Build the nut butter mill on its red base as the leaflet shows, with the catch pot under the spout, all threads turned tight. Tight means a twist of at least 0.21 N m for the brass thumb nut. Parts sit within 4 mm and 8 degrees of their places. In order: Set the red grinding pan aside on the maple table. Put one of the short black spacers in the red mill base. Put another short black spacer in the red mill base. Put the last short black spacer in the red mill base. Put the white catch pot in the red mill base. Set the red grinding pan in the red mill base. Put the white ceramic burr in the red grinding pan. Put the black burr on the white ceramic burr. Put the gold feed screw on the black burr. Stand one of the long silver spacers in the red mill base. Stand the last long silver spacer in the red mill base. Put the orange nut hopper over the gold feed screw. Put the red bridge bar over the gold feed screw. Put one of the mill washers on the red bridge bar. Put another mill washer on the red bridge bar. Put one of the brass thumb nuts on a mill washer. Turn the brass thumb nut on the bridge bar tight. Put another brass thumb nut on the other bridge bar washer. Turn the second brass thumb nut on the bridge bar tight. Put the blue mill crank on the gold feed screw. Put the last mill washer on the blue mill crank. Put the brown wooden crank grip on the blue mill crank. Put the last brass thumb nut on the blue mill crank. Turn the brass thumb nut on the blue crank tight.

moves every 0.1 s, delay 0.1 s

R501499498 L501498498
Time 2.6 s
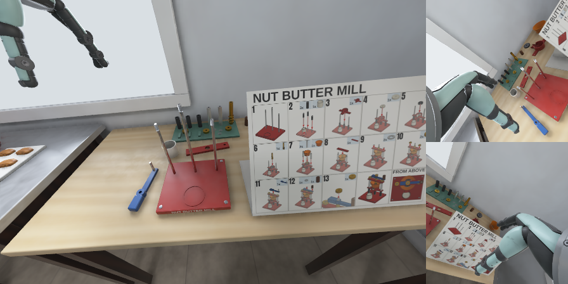C539 R540483294500600500526500597080t513490603i518589604m503590605e580481230 L447507307500600500475500403081t513510603i518411604m503410605e384507267 E515521

E490500
E465500
E432500
L500499499 E404500
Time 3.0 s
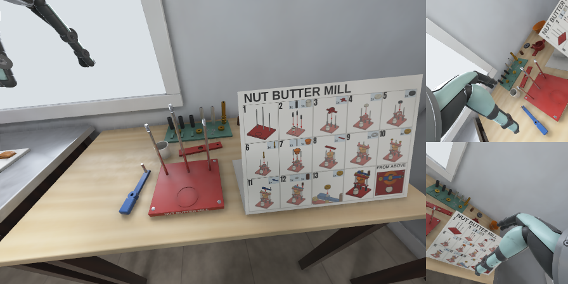C540 R535483297500600500518500598080t513490603i518589604m503590605e580481236 L441507302500600500482500402081t513510603i518411604m503410605e381507259 E511521

E392500
E400500
E427500
R501498499
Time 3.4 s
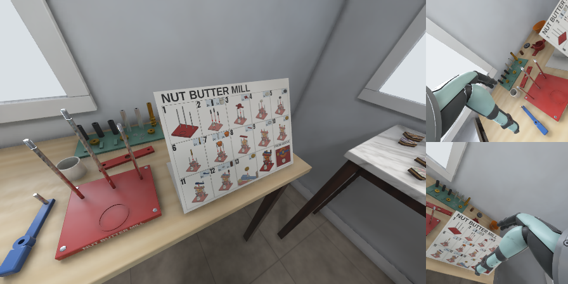C539 R504483306500600500477500597080t513490603i518589604m503590605e570481269 L416507274501600500523500403081t513510603i518411604m503410605e378508209 E486521

hold
hold
R501499499
hold
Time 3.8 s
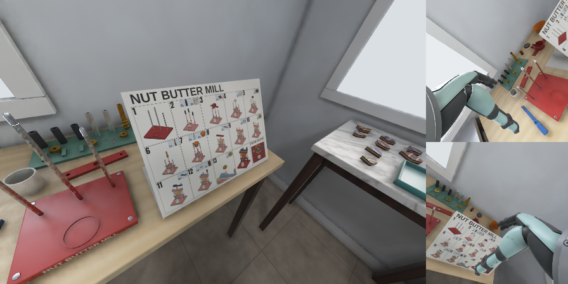C539 R497484307500600500468500595080t513490603i518589604m503590605e565482275 L412508266500600500532500405081t513510603i518411604m503410605e380508199 E480521

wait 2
R502496498 L502495498
R502490496e501491495 L502489497e501492500
R503482495501500501500e503481491 L502482496501500500500e501484497
R503475494e502475490 L503476495e502478496
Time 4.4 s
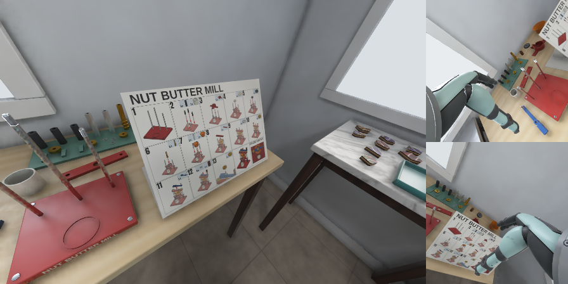C538 R497483307500600500468500595080t513490603i518589604m503590605e565481274 L412507266501600500532500405081t513510603i518411604m503410605e381508199 E480521

R503472496501500500500e498474490 L503472495501500501500e503475498
R502474499e497475492 L502474498e503475498
R500478501e499477495 L501478501e503476497
R500481502e500478496 L500480502e502477496
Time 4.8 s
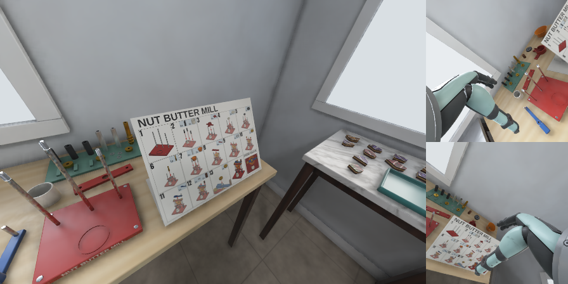C535 R494484312500600501468499595080t513490603i518589604m503590605e563482277 L410508272500600502532502405081t513510603i518411604m503410605e380510204 E480521

R501479501e500477495 L500478501e502477496
R502479499e500478495 L501479499e502477496
R501479499e499478495 L502479499e502478497
R501480500e498479496 L502479500500500500500e502478498
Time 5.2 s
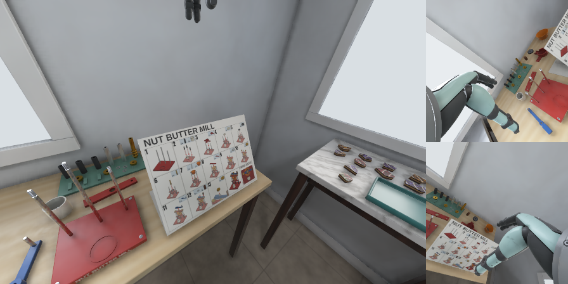C532 R492488319500600501467499594080t513490603i518589604m503590605e561484281 L407512279500600501533501406081t513510603i518411604m503410605e379511208 E480521

R501481502e498480497 L501481501e502479498
R500482502499500500500e498480497 L500482501e502480498
R500484502e499480498 L500483501500500500500e501480498
R501489502e502483500 L501488501e500483498
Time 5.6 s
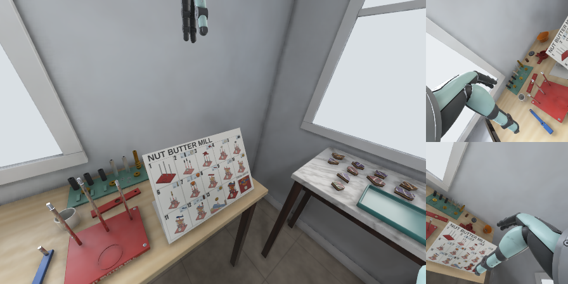C530 R489490326500600500467500594080t513490603i518589604m503590605e558486285 L405515285500600501533501406081t513510603i518411604m503410605e378513212 E480521

R501495501 L501495501499500500500
R501499501
R501500501 L501499501
hold
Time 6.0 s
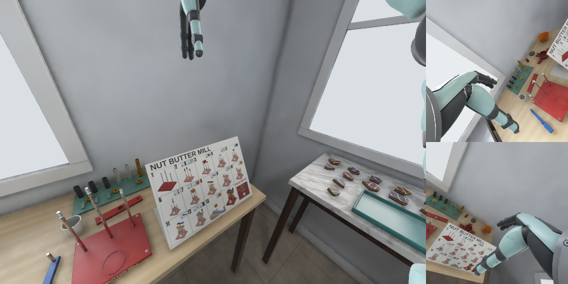C528 R487494330500600500467500594080t513490603i518589604m503590605e557487288 L403518289500600500533500406081t513510603i518411604m503410605e376515215 E480521

hold
hold
B500501495
B501502485
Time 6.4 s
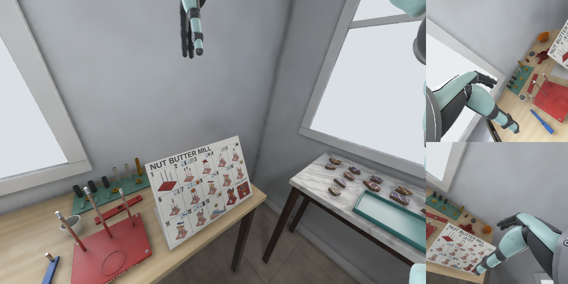C529 R488494330500600500467500594080t513490603i518589604m503590605e557487287 L403518288500600500533500406081t513510603i518411604m503410605e377514214 E480521

B503503474
B504503463
B505504453
B506506444
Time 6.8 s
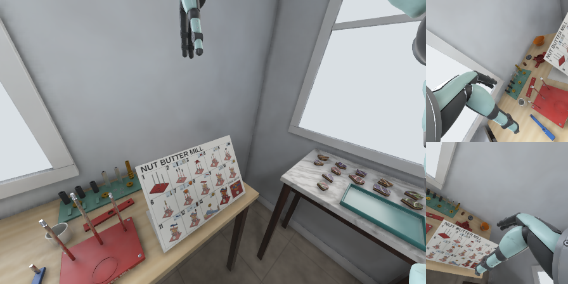C528 R488494330500600500467500594080t513490603i518589604m503590605e557487288 L403518289500600500533500406081t513510603i518411604m503410605e377515215 E480521

B506507437
B507507431
B508507426
B508508424
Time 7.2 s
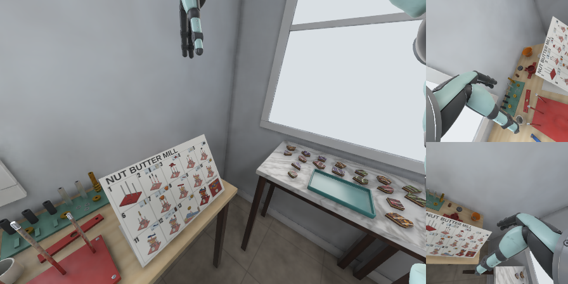C528 R488494330500600500467500594080t513490603i518589604m503590605e557487288 L403518288500600500533500406081t513510603i518411604m503410605e377514215 E480521

B508508423
B508508423
B508507425
B507507429
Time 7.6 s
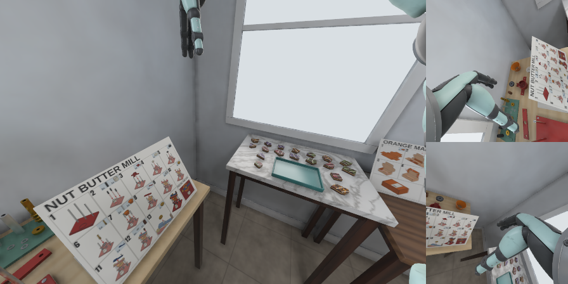C529 R488494330500600500467500594080t513490603i518589604m503590605e557487288 L403518288500600500533500406081t513510603i518411604m503410605e377514215 E480521

B506507435
B506506442
B505505450
B504504460
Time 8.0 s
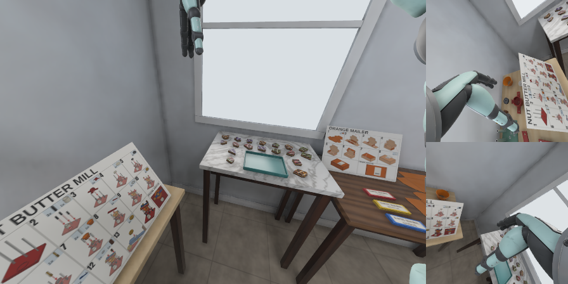C529 R488494330500600500467500594080t513490603i518589604m503590605e557487288 L403518288500600500533500406081t513510603i518411604m503410605e377514215 E480521

B503503470
B502502482
B501501493
hold
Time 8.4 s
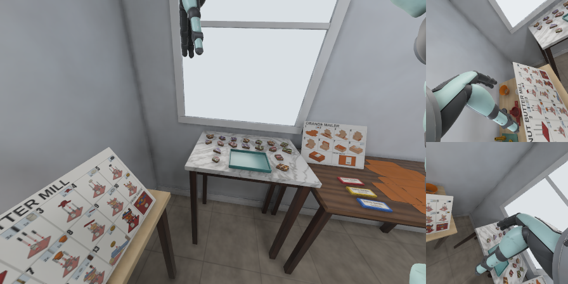C529 R488494330500600500467500594080t513490603i518589604m503590605e557487287 L403518288500600500533500406081t513510603i518411604m503410605e377514214 E480521

hold
hold
hold
hold
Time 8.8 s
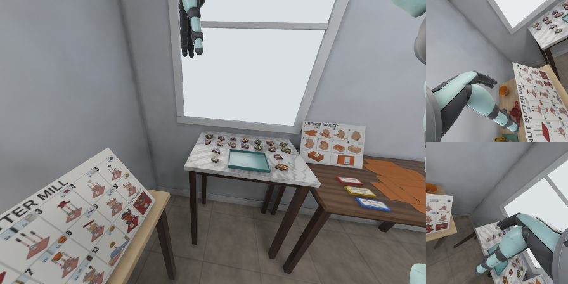C528 R488494330500600500467500594080t513490603i518589604m503590605e557487288 L403518288500600500533500406081t513510603i518411604m503410605e377514215 E480521

E506501
E525505
E554510
E586516
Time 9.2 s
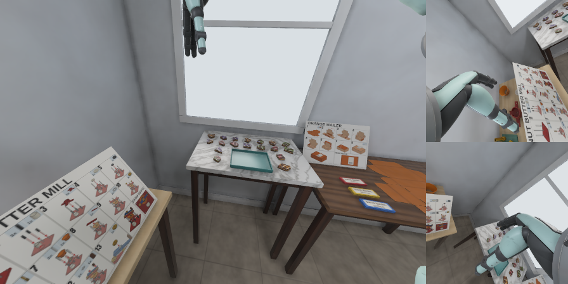C529 R491494330500600500470500595080t513490603i518589604m503590605e559487286 L405518291500600500531500405081t513510603i518411604m503410605e376514218 E482522

E615522
E637526
E651529
E656530
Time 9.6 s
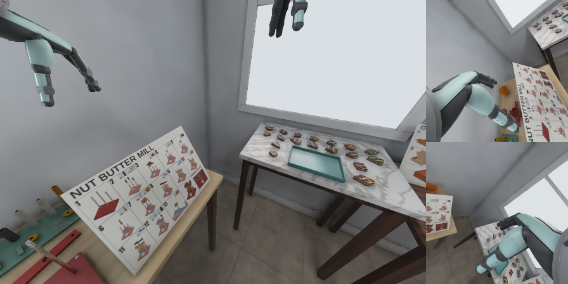C534 R535492324500600500513500599080t513490603i518589604m503590605e578485254 L441516325500600500487500401081t513510603i518411604m503410605e383512271 E507527

E652529
E638526
E615522
E586516
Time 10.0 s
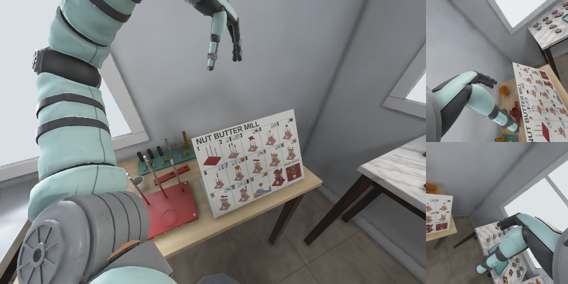C539 R585490282500600500571500570080t513490603i518589604m503590605e577483200 L511514340500600500429500429081t513510603i518411604m503410605e433510332 E545534

E552510
hold
hold
hold
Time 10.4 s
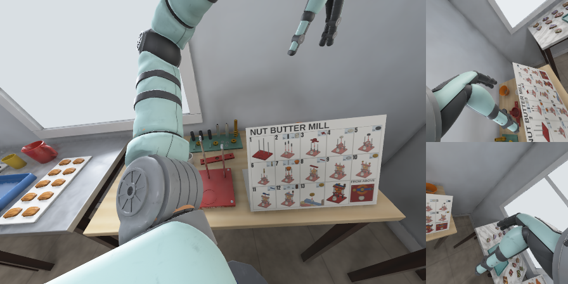C540 R597489254500600500589500546080t513490603i518589604m503590605e565482179 L543513331500600500412500453081t513510603i518411604m503410605e466510347 E562537

hold
hold
hold
L500506503501503500500
L502516508503506500500
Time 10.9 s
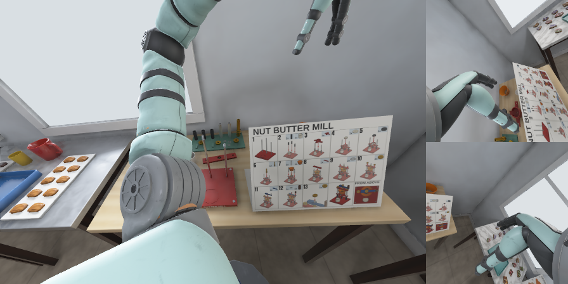C540 R597489253500600500589500545080t513490603i518589604m503590605e564482178 L544513331500600500411500455081t513510603i518411604m503410605e468510347 E563537

L503526514505508500500
L504533519506511500500
L505538522506513499500
L506542523507514499500
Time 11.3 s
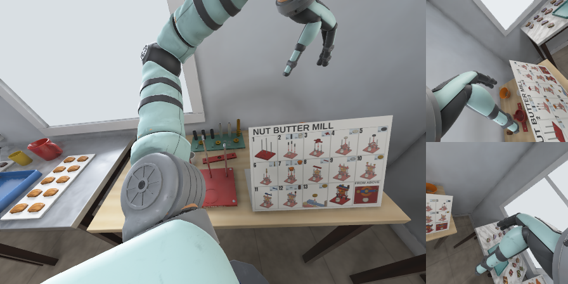C540 R597489253500600500589500545080t513490603i518589604m503590605e564482178 L546526339501600508405503468081t513510603i518411604m503410605e463516350 E563537

L506543523507515500500
L506543523507515500500
L506543523508515499500
L505543523508515499500
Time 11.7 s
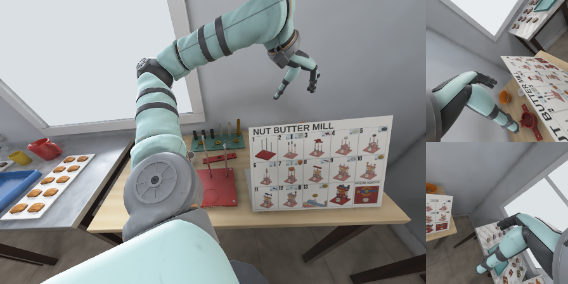C540 R597489253500600500589500545080t513490603i518589604m503590605e564482178 L550546350504598518401506490081t513510603i518411604m503410605e456524352 E563537

L505542523507515499500
L506542524507514499500
L506543524508514499500
L506543524508515500500
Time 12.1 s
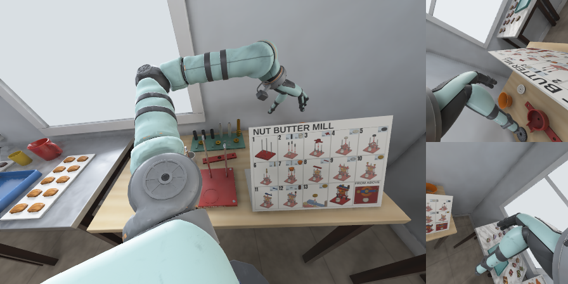C540 R597489253500600500589500545080t513490603i518589604m503590605e564482178 L553568363511595528401506516081t513510603i518411604m503410605e453529353 E563537

L506542523508515500500
L506542523507514499500
L505538521507513499500e513511506
L504533518506511500500e513509505
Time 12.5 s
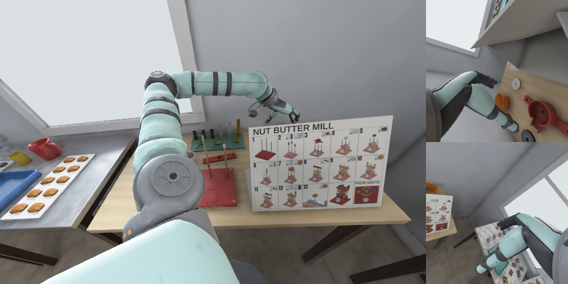C540 R597489253500600500589500545080t513490603i518589604m503590605e564482178 L556585372517593534406504535081t513510603i518411604m503410605e456533355 E563537

L503524513505509500500
L502516508504506499500
L500507504
L499501500501501500500
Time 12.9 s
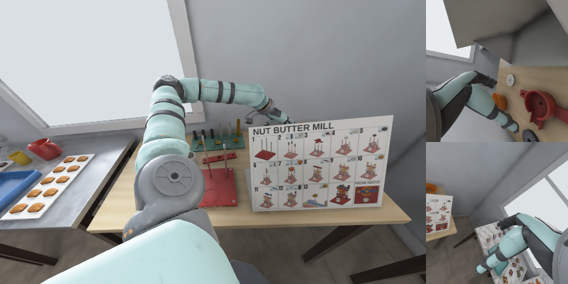C540 R597489253500600500589500545080t513490603i518589604m503590605e564482178 L557596378522590537411503546081t513510603i518411604m503410605e460537356 E563537

hold
hold
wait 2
L500497498
L500496497
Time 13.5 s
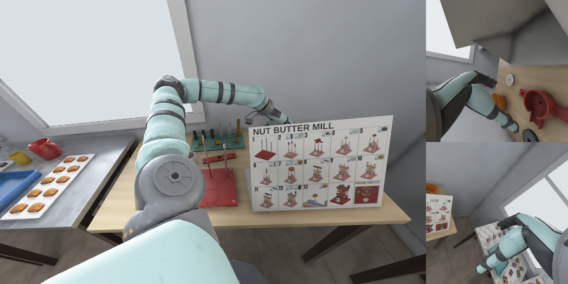C540 R597489253500600500589500545080t513490603i518589604m503590605e564482178 L557596378522590538411502546081t513510603i518411604m503410605e460537356 E563537

hold
L499497498
hold
hold
hold
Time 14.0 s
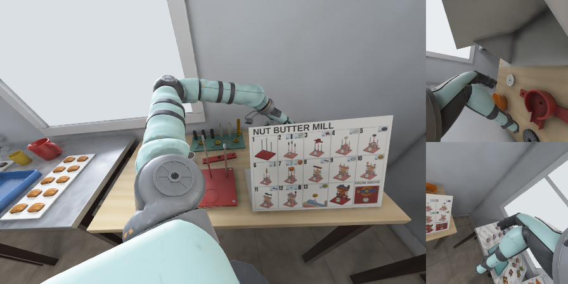C540 R597489253500600500589500545080t513490603i518589604m503590605e564482178 L557595378522590538411502546081t513510603i519411604m505410605e460536356 E563537

hold
Li501500500m501500500
Li502500500
Lm502500500
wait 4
L500507500501501500500t500499500i500501500m500501500
L501516503501502500500
L502525506502503500500
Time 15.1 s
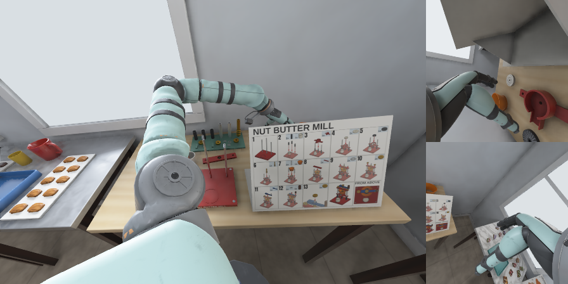C540 R597489253500600500589500545080t513490603i518589604m503590605e564482178 L557597378522590538412502547081t513510603i520411604m506411605e460537357 E563537

L502532507503504500500
L502534507502504500500
L502532507502504500500
L501524504
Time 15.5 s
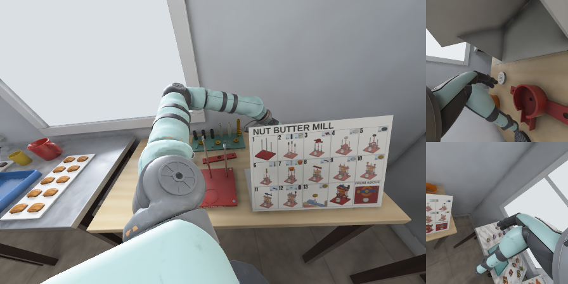C540 R597489253500600500589500545080t513490603i518589604m503590605e564482178 L558610382524589539414501551081t513509603i520412604m505411605e464544358 E563537

L500515500501501499500
L499507498
hold
hold
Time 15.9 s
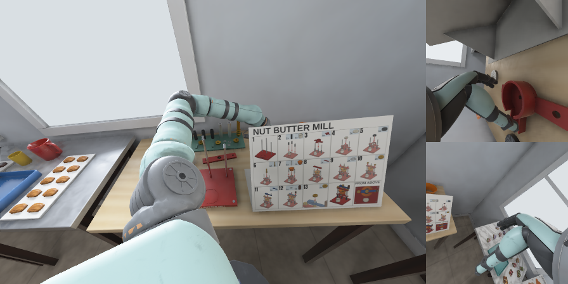C540 R597489253500600500589500545080t513490603i518589604m503590605e564482178 L559619383525588539416500554081t513509603i520412604m505411605e466549359 E563537

L500498499
hold
hold
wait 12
L499507499
